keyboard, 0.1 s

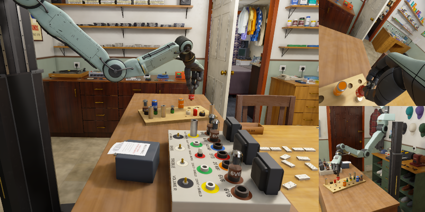R 184 231 1159, 4 100 5, 63 -6 78, 20, tips 19 36 148, 31 76 150, 8 74 150, -13 51 68. Base. Camera 388, 0 29 96, 100 -1 0

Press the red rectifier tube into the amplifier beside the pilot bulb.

> d1 r10 s22 x15
